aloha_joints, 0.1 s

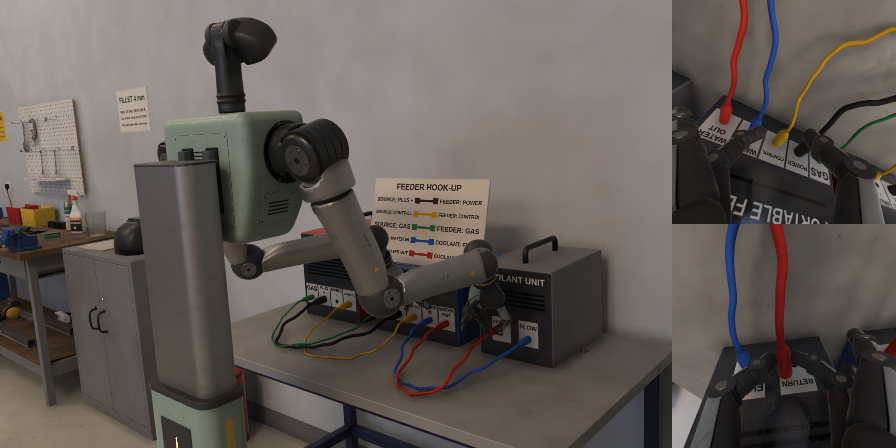R joints 16 7 18 84 -56 -76 -52, 605 -317 110, 36 7 -93, 0 100 7, 13, tips 0 -17 145, 23 77 146, 0 14 146, -23 77 146. L joints 24 1 -43 87 -24 -88 1, 559 -29 138, 37 3 -93, -39 91 -12, 42, tips 0 31 145, 23 -100 132, 0 -29 146, -23 -102 130. Torso joints 908. Base. Camera -848 -1181 680, 71 69 -16, 69 -72 -7
[0.411, 0.026, -0.744, 1.516, -0.417, -1.538, 0.011, 0.33, 0.000, 0.031, 0.145, 0.023, -0.100, 0.132, 0.000, -0.029, 0.146, -0.023, -0.102, 0.130, 0.272, 0.114, 0.321, 1.468, -0.977, -1.327, -0.902, 0.10, 0.000, -0.017, 0.145, 0.023, 0.077, 0.146, 0.000, 0.014, 0.146, -0.023, 0.077, 0.146, 0.908, 0.000, 0.000, 0.000]

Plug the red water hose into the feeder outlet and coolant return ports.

[0.324, 0.112, -0.728, 1.662, -0.383, -1.647, 0.071, 0.33, 0.000, 0.030, 0.145, 0.023, -0.103, 0.129, 0.000, -0.029, 0.146, -0.023, -0.102, 0.130, 0.246, 0.150, 0.221, 1.443, -0.881, -1.260, -0.900, 0.00, 0.000, -0.005, 0.140, 0.023, 0.077, 0.146, 0.000, -0.004, 0.138, -0.023, 0.077, 0.146, 0.908, 0.000, 0.000, 0.000]
